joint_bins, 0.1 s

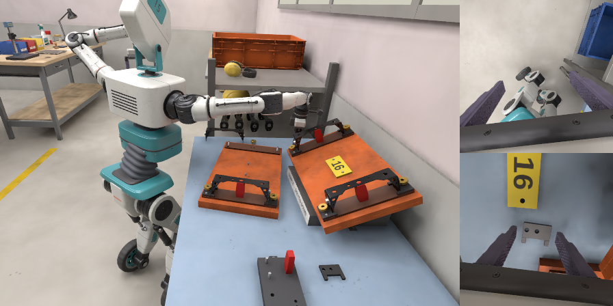R joints 106 58 -117 64 -76 81 67, 524 -497 880, 0 0 -100, -90 -43 0, 77. L joints 11 119 24 122 134 -101 100, 270 330 1109, 0 0 -100, 87 -50 0, 128. Torso joints 315. Base. Camera -660 -969 1497, 71 52 -47, 61 -79 4

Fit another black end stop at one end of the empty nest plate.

125 127 128 127 128 126 128 153 128 128 128 128 128 128 128 255 128 128 128 128
